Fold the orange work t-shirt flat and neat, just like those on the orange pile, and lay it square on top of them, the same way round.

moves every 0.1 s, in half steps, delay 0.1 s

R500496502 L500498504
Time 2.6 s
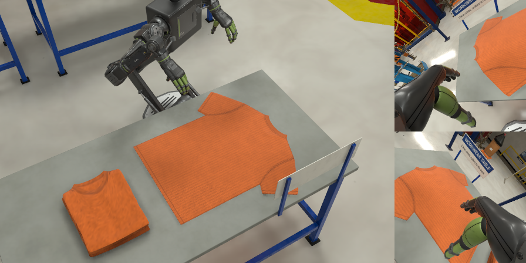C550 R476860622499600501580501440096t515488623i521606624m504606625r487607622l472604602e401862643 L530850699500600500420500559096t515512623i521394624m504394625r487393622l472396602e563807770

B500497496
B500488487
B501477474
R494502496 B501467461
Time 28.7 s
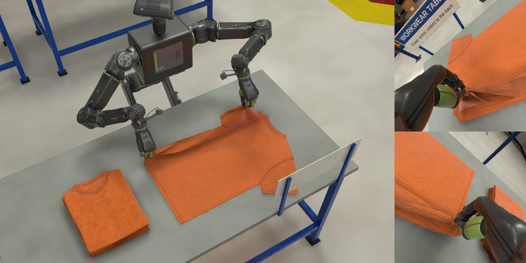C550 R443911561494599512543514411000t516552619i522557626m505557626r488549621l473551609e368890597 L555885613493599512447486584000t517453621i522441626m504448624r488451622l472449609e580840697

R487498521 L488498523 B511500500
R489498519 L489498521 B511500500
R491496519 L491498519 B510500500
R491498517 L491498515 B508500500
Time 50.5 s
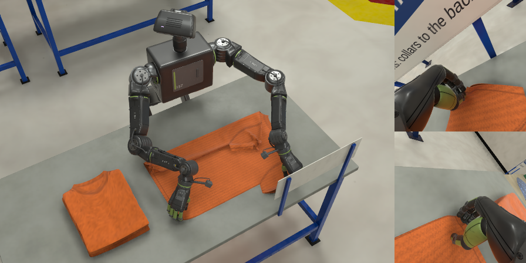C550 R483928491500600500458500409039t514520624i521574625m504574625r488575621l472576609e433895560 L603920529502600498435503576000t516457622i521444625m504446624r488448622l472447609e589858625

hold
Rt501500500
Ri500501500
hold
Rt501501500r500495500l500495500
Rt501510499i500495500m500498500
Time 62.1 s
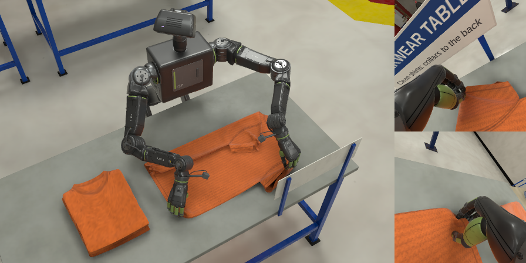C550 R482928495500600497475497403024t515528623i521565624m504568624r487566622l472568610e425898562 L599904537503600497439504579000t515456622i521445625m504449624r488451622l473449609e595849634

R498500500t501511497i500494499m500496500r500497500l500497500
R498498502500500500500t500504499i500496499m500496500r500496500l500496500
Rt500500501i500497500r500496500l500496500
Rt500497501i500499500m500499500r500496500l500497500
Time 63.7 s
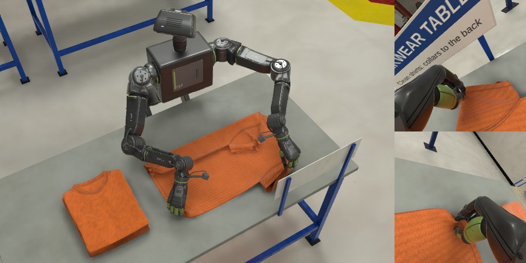C550 R481929495500600497474497403009t515536623i521560625m504561625r487560622l473562610e425898562 L598904537503600497439504579000t515456622i521445625m504449624r488451622l473449609e595849634

Rt502517494i500490496m500495498
R498504502
Ri500492497m500497499
Rt501513495i499491497r500499500
Rm500498500l500499500
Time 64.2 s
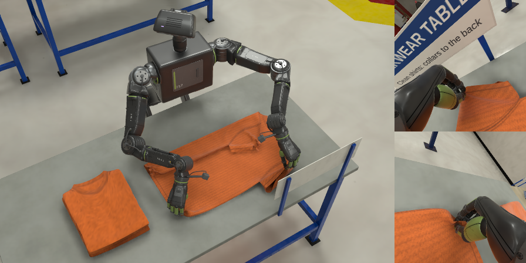C550 R481929495500600497474497403000t516542622i521557624m504557623r487555622l473557610e425898562 L598904537503600497439504579000t515456622i521445625m504449624r488451622l473449609e595849634

Ri499490497m500498500r500498500
Rt502513495l500499500
Rt502514494m500497499l500499500
Ri500489496r500499500l500499500
Rl500499500
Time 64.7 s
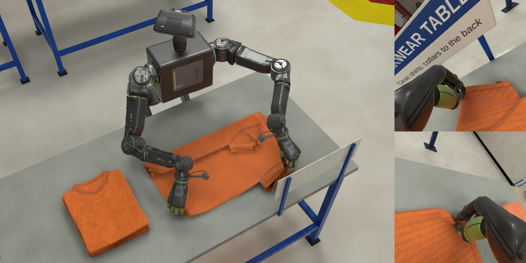C550 R482929495500600497475497403000t515542622i521557625m504556624r487554622l472556610e425898562 L598904537503600497439504579000t515456622i521445625m504449624r488451622l473449609e595849634

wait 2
R500500502
R498496502502496500500
R498488502500494500500
R496478502500492500500t501514494l500499500
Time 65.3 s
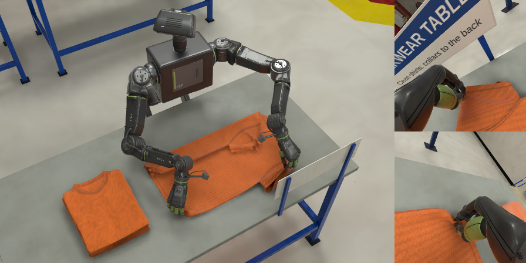C550 R481928495499600498476497403000t516543622i522557625m504555623r487553622l472555610e424897562 L598904537503600497439504579000t515456622i521445625m504449624r488451622l473449609e595849634

R494472504500492500500
R494470506500492500500
R496472506500490500500r500499500
R496472504502490500500
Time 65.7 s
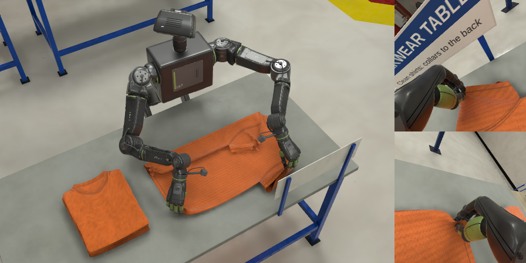C550 R480923496499600498482498402000t516543622i522557625m504555623r487553622l472554610e422896561 L598904537503600497439504579000t515456622i521445625m504449624r488451622l473449609e595849634

R494480504502494500500
R496486504
R498494502500498500500
R498496502
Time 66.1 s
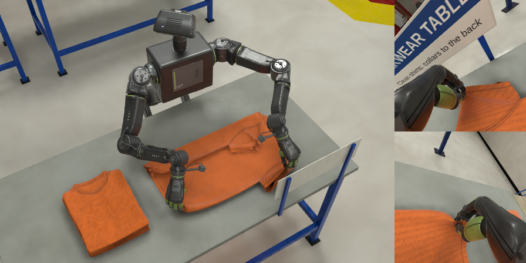C550 R480920496500600499486499401000t516543622i522557625m504555623r487552622l472554610e421895561 L598904537503600497439504579000t515456622i521445625m504449624r488451622l473449609e595849634

hold
hold
R498496502500498500500 L498494504
R498494502498496500500 L496488506
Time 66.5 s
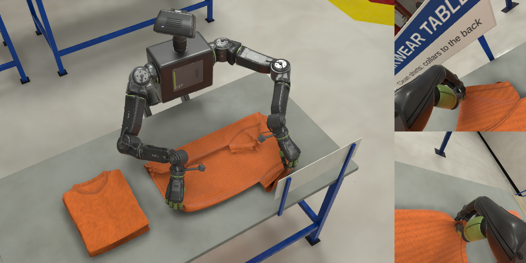C550 R480920496500600499487499401000t516543622i522557625m504555623r487552622l472554610e420895561 L598904537503600497439504579000t515456622i521445625m504449624r488451622l473449609e595849634

R498492504498492500500e488494499 L495478510500502500500
R496492506498488500500 L493472515500504500500
R495488508498482498500 L492466523498504500500
R493488511500478498500 L486460529498504500500
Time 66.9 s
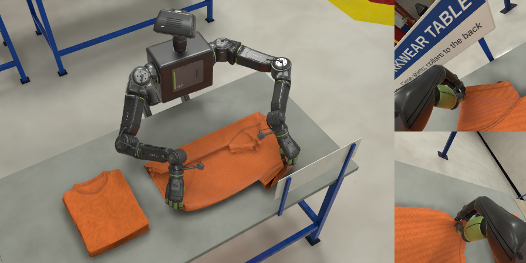C550 R479918497500600497493497400000t516543622i522557625m504555623r487552622l472554610e418894561 L598900539503600497440504580000t515456622i521445625m504449624r488451622l473449609e596847636

R491484511498474500500 L480456535500506498500l500501500
R489486513498472500500 L477456540500506498500
R489488515498472498500 L477460544500506500500
R489488515498472498500 L475466550500506500500
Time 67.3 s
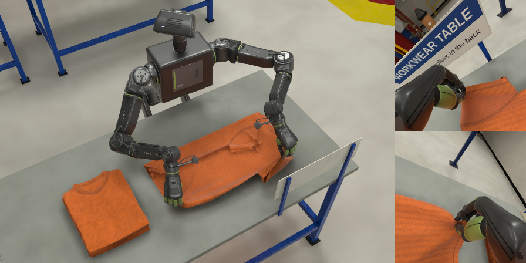C550 R478916499501600497512496401000t516543622i522557625m504555623r487552622l472554610e411893562 L594891546504600496444505582000t515456622i521445625m504449624r488451622l473449609e599843642

R489488515498474500500 L474472552500506500500
R489492517498474500500 L472476554500506500500
R489494519498472498500 L470482556500506500500
R487494517498472498500 L468486560500506500500
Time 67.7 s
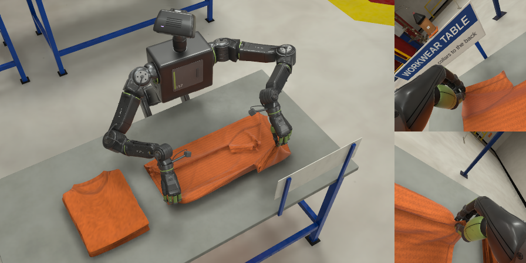C550 R475914502502600495535495406000t516543622i522557625m504555623r487552622l472554610e401891565 L587885558504600495448506585000t515456622i521445625m504449624r488451622l473450609e604841654

R487494517498474500500 L470490558500506500500
R489496517498478500500 L474494552500506500500
R491498515498482500500 L477498544
R493500511498484500500 L482500535500502500500
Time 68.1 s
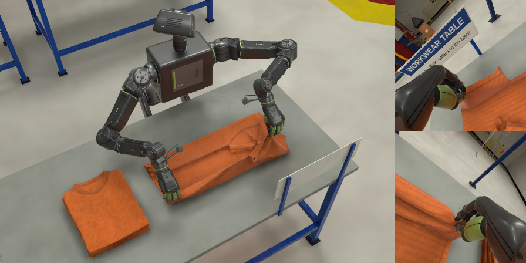C550 R473914505503600494550493414000t516543622i522557625m504555623r487552622l472554610e396890567 L581883569504600494451507587000t515456622i521445625m504449624r488451622l473450609e605841660

R494500506500490500500 L488500523500502500500
R496500504500494500500 L493500515
R498498502 L497500508
hold
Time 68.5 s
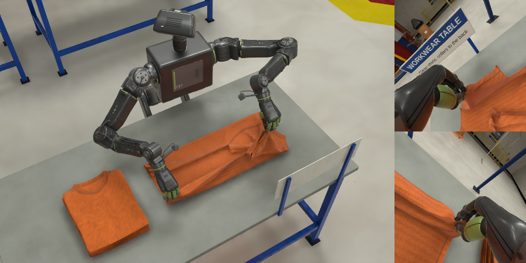C550 R472914507504600494558493419000t516543622i522557625m504555623r487552622l472554610e393889568 L578883574504600494452507588000t515456622i521445625m504449624r488451622l473450609e606841664

hold
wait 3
L500498500
hold
L500498502
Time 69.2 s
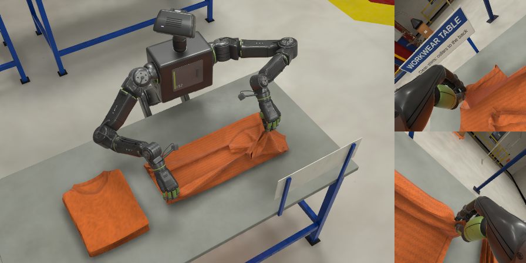C550 R472914507504600494558493419000t516543622i522557625m504555623r487552622l472554610e393889568 L578884574504600494453507588000t515456622i521445625m504449624r488451622l473450609e606841664

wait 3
R500498500 L500498500 B499500500
R502498498 L502498498 B498499500
R504498498 L504498496500502500500 B497499501
R504498496 L505496492 B495499502
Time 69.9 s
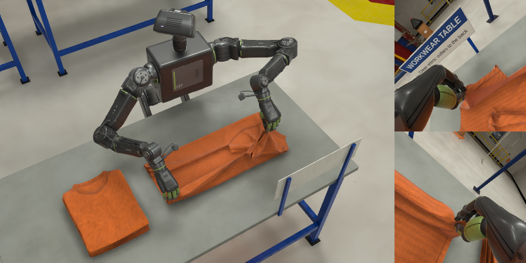C550 R472914507504600494558493419000t516543622i522557625m504555623r487552622l472554610e393889568 L578884574504600494453507588000t515456622i521445625m504449624r488451622l473450609e606841664

R505498492 L507496489 B493498502
R505496490500502500500 L507498489 B492498502
R505496488 L507498485 B491498502
R509498485 L511498483498502500500e497494492 B490497502
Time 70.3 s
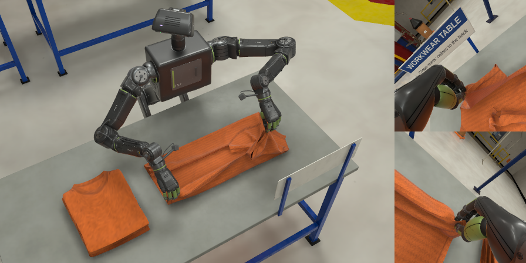C550 R472914507504600494558493419000t516543622i522557625m504555623r487552622l472554610e394890568 L578884574504600494453507588000t515456622i521445625m504449624r488451622l473450609e604841665

R511498485 L513498481 B489496502
R509496483 L513498479 B488496503
R511496481500502500500 L512498477 B487496503
R513498481 L514496477500502500500 B486496503
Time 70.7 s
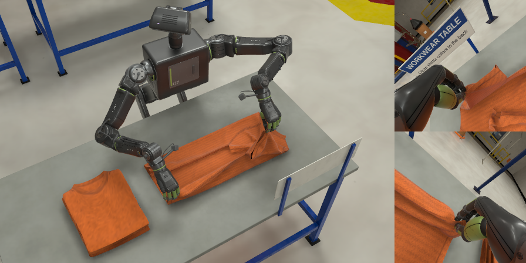C550 R472914506504600494558493419000t516543622i522557625m504555623r487552622l472554610e395890570 L578884574503600494453507588000t515456622i521445625m504449624r488451622l473450609e600841668

R513498481 L516498477 B485496503
R513498481498502498500 L516498475 B485496504
R513496479 L514498473 B485496504
R514496477500502500500 L516498473498502500500 B484496504
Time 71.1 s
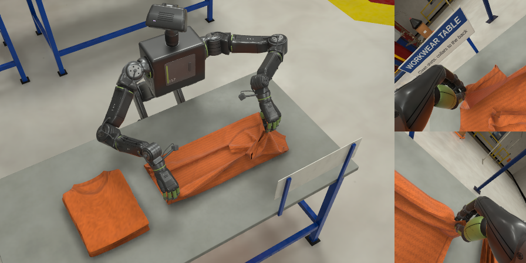C550 R472914507504600494558493419000t516543622i522557625m504555623r487552622l472554610e397890572 L578884574503600494453507588000t515456622i521445625m504449624r488451622l473450609e593841670

R512498477 L518498473 B484496504
R513496481 L516496475 B484496503
R513498479498502500500 L516498473500502498500 B485495503
R513498479 L514498475 B485495504
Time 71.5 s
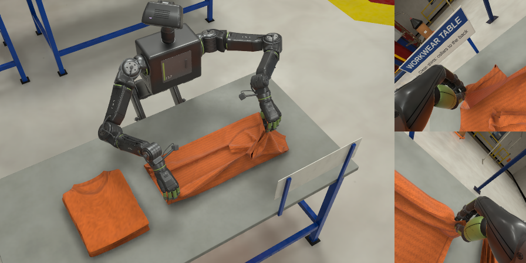C550 R472914507504600495558493419000t516543622i522557625m504555623r487552622l472554610e398889574 L579884574503600494453507588000t515456622i521445625m504449624r488451622l473450609e588841672

R513498479 L514498475 B485496504
R513498481500502500500 L514498475 B486496503
R511496483 L517496479498502500500 B487496503
R511498483 L513496479 B487497503
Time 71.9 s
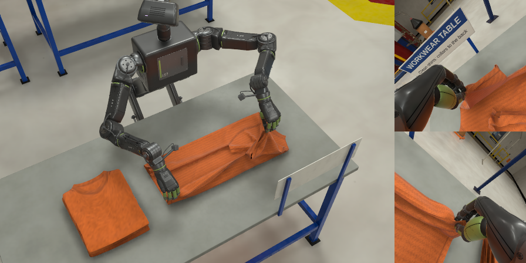C550 R472914507504600494558493419000t516543622i522557625m504555623r487552622l472554610e400888576 L578884574504600494452507588000t515456622i521445625m504449624r488451622l473450609e582842674

R511496483 L513498481 B488497503
R509496487 L511498483 B490497502
R507498489 L509498485500500500500 B491497502
R505498490500502500500 L507498485 B492498502
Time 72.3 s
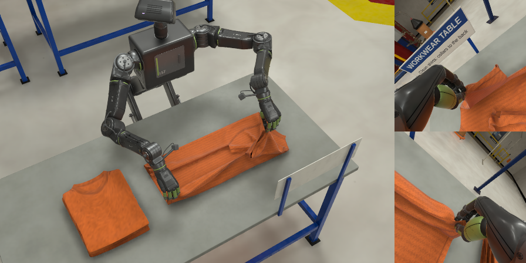C550 R472914507504600494558493419000t516543622i522557625m504555623r487552622l472554610e401887578 L578884574504600493453507588000t515456622i521445625m504449624r488451622l473450609e577842675

R505496492 L507498489500502500500 B493498502
R506498494 L506498494 B494499501
R504498496 L504498496 B496499501
L502496498 B498499501
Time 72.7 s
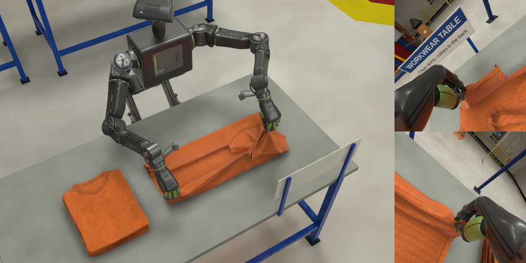C550 R472914507504600494558493419000t516543622i522557625m504555623r487552622l472554610e402886580 L578884574503600494453507588000t515456622i521445625m504449624r488451622l473450609e573842675

hold
hold
hold
hold
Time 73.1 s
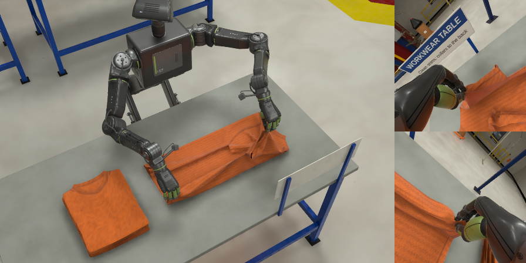C550 R472914507504600494558493419000t516543622i522557625m504555623r487552622l472554610e402886580 L578884574503600494453507588000t515456622i521445625m504449624r488451622l473450609e572842675

hold
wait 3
R498498502500498500500 L496500506
R498498504 L493500511
R496498506498494498500 L491502519498502498500
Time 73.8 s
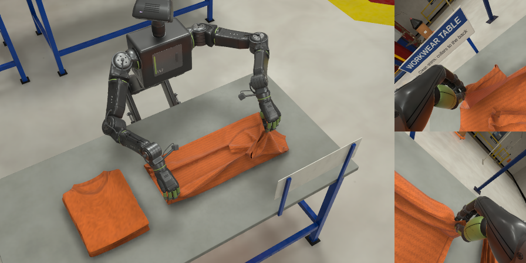C550 R472914507504600494559493419000t516543622i522557625m504555623r487552622l472554610e402886580 L578884575504600494453507588000t515456622i521445625m504449624r488451622l473450609e573842676

R495498508496490496500 L488504527496502498500
R493498509496488496500 L482508535496502498500
R491502511498486494500 L477512542494504498500
R489502511495484492500 L473520548494504498500
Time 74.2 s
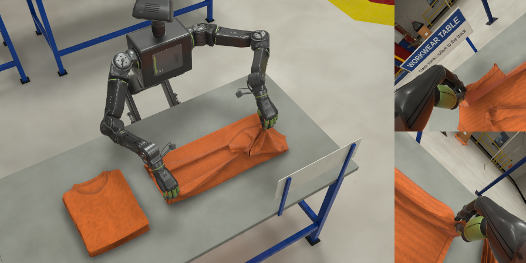C550 R471915508507599492564490424000t516543622i522557625m504555623r487552622l472554610e398887581 L575886581505599491454510588000t515456622i521445625m504449624r488451622l473450609e576844684

R489504511496482494500 L474526554494504496500
R489506511496480494500 L474530552494506496500
R489506511495480492500 L473536550492506499500
R491508511493480492500 L475538548492504499500
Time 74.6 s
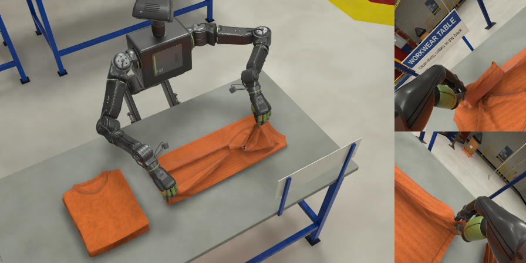C550 R469916510513599491574484435000t516543622i522558625m504555623r487552622l472554610e393890583 L569892591507599485458517589000t515456622i521445625m504449624r488451622l473450609e579848696

R491510509493480492500 L477542546494504496500
R490510507496480494500 L479546542494504496500
R490512507496480494500 L483550537494504498500
R490512507495480492500 L484554533492506499500
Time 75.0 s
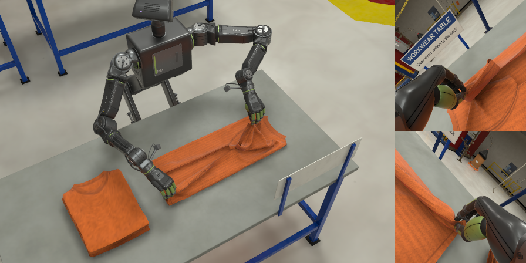C550 R467919512520597489582478448000t516543622i522558625m504555623r487552622l472554610e390891585 L564902601509597479461523589000t515456622i521445625m504449624r488451622l473450609e581854704

R492512505495480492500 L486554529492506497500
R494512504496482494500 L490552523494504496500
R494510504496484496500 L493546517494504498500
R496510502496486496500 L495540512
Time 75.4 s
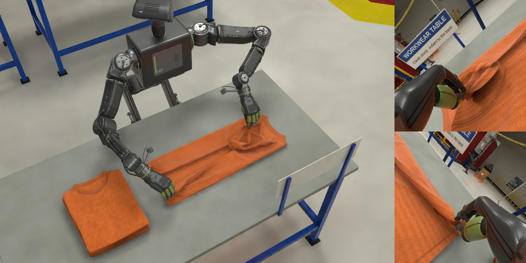C550 R466922513526596489588472461000t516543622i522558625m504555623r487552622l472554610e389893586 L562914606510596474465528589000t515456622i521445625m504449624r488451622l473450609e580860710

R498506502498490496500 L495530510496502498500
R498504502500494498500 L496520506
L498512504
R498498502498498500500
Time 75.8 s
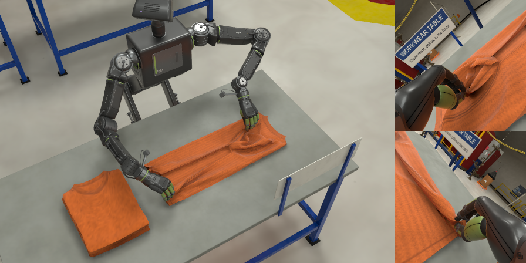C550 R466923513529595490589469467000t516543622i522558625m504555623r487552622l472554610e390894586 L561920607511595471467531589000t515456622i521445625m504449624r488451622l473450609e580863711

L500500502
R498498502500500500500
hold
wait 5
L500490500e502488496
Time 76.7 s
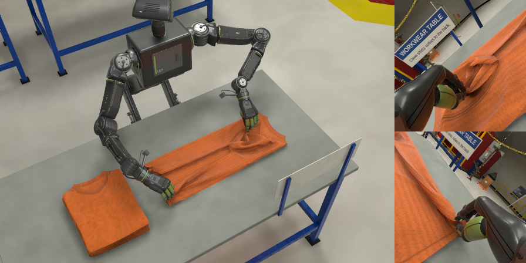C550 R466923513529595489590469468000t516543622i522558625m504555623r487552622l472554610e390894586 L561921608510595471467531589000t515456622i521445625m504449624r488451622l473450609e580863711

R500496500 L502482496
R500492498 L503466490502500500500
R500490498 L507454485504500500500
R500488498 L512440477504498502500
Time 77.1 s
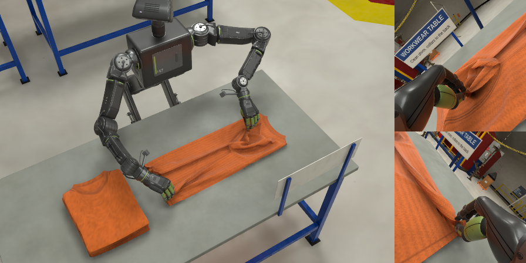C550 R466923512529595490590469468000t516543622i522558625m504555623r487552622l472554610e391894586 L562917606510595472467530589000t515456622i521445625m504449624r488451622l473450609e580860710

R502488498 L518434469506498502500
R502486496 L519434463506498502500
R502486496 L521440458506498502500
R502488494 L523446456506500502500
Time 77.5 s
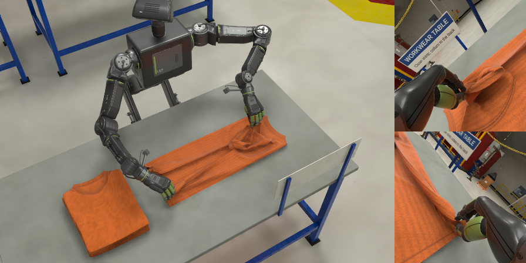C550 R467920511529595489590469468000t516543622i522558625m504555623r487552622l472554610e392892585 L566902598509597477465525590000t515456622i521445625m504449624r488451622l473450609e580852702

R504488494 L523452456506500502500
R504488494 L523458456504498502500
R504490494 L521466456504498502500
R502490496 L519474463504498502500
